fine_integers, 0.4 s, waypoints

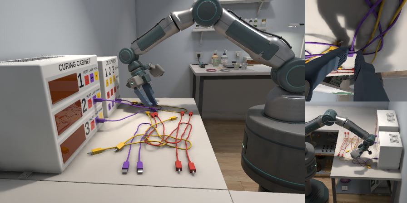R 569 143 37, -48 -1 -88, -18 -98 11, 20. Base. Camera 164 904 314, 45 -84 -30, -88 -47 -3
56936,14344,3722,29694,-3095,-7564,1962,0,0,0

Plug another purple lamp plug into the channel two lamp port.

56712,14414,3266,29692,-3096,-7569,1961,15,7,0
